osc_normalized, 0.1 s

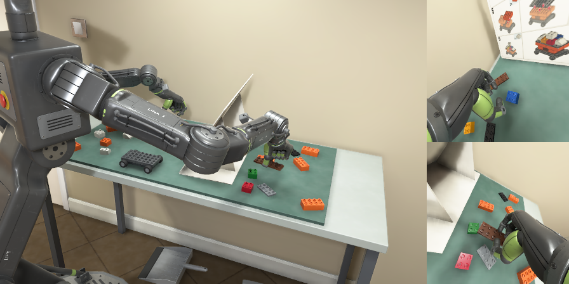R 565 -410 91, -3 12 -99, 98 21 0, 7, tips 18 31 106, 18 63 107, 6 44 65, -10 43 57, -22 41 53. L 597 103 81, 0 0 -100, -98 18 0, 11, tips 17 -29 106, 17 -66 108, 6 -43 74, -10 -41 66, -21 -39 59. Base. Camera -325 -980 693, 65 61 -45, 69 -72 4

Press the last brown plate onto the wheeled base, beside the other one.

[-0.107, 0.055, 0.016, -0.001, -0.001, 0.031, 1.00, 0.000, 0.000, 0.000, 0.000, 0.000, 0.000, 0.000, 0.000, 0.000, 0.000, 0.000, 0.000, 0.000, 0.000, 0.000, 0.104, 0.003, -0.041, 0.002, 0.004, 0.001, 0.76, 0.000, 0.000, 0.000, 0.000, 0.000, 0.000, 0.000, 0.000, 0.000, 0.000, 0.000, 0.000, 0.000, 0.000, 0.000, 0.000, 0.000, 0.000]
